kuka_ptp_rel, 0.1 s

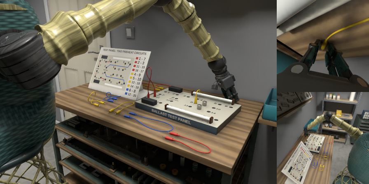R joints 117 4 -10 72 -20 -21 47, 992 -421 28, 38 -28 -88, 59 81 0, 26. Torso joints 639. Base. Camera -119 -817 441, 67 67 -33, 70 -71 -2

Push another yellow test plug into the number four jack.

PTP_REL {A1 0.12, A2 -0.04, A3 -0.05, A4 0.14, A5 0.02, A6 0.13, A7 0.04}
GRIP(16.3)
